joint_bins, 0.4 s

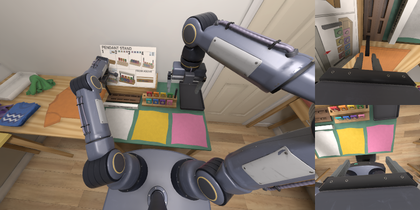R joints -30 14 9 86 -18 93 40, 370 -74 421, 0 0 -100, 0 -100 0, 110. L joints 17 61 -3 38 -36 71 -100, 636 496 142, 0 33 -94, -100 0 0, 25. Torso joints 556. Base. Head 5 55. Camera 45 8 759, 57 5 -82, 9 -100 0

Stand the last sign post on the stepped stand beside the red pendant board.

128 128 128 128 128 128 128 255 130 133 127 130 128 122 130 57 128 128 128 128 128 128
